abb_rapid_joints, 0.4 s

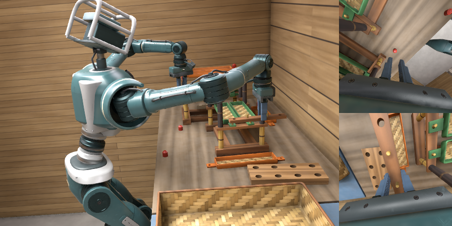R joints 107 46 -102 72 -79 94 48, 548 -330 1012, 0 0 -100, 38 92 0, 29. L joints 118 40 -108 99 111 -88 -35, 461 177 1029, 0 0 -100, -100 0 0, 18. Torso joints 354. Base. Camera -298 -1358 1478, 38 87 -31, 90 -43 -8
T_ROB_R: MoveAbsJ [107.3,46.3,-101.8,72.4,-79.2,94.3,47.9], vmax, fine, tool0;
T_ROB_R: g_MoveTo 28.8;
T_ROB_L: MoveAbsJ [118.4,39.6,-108.2,98.6,111.3,-87.7,-34.8], vmax, fine, tool0;
T_ROB_L: g_MoveTo 17.9;
Set_torso [353.5];
Set_base [0.0,0.0,0.0];

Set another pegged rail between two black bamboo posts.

T_ROB_R: MoveAbsJ [111.2,32.6,-98.0,65.7,-75.3,100.4,56.2], vmax, fine, tool0;
T_ROB_R: g_MoveTo 0.7;
Set_base [0.1,0.2,0.0];
